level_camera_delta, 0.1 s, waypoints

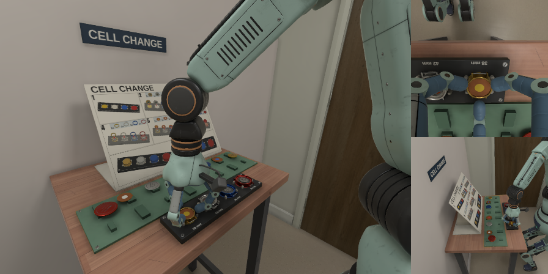R -34 293 344, -1 100 0, -97 -1 -25, 36, tips 0 -27 133, 22 13 133, -22 13 132. Base. Camera 1179, 1 31 95, 100 -3 0

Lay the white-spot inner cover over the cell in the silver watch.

R500501500501499500504t500499500i501500500m497502500 B501500500
